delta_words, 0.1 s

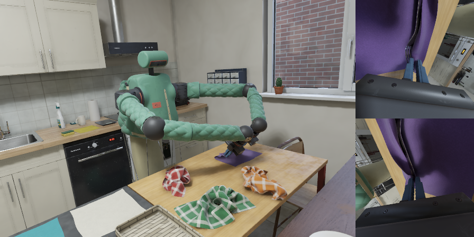R 253 548 1280, -40 77 50, 48 64 -60, 6. L 373 542 1405, -40 76 50, -48 -65 59, 9. Base. Camera 707, -2 23 97, 100 8 0

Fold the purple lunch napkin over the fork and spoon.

R right 1 ccw 1 open 10 L right 1 near 1 tipaway 0 open 7 B500500500
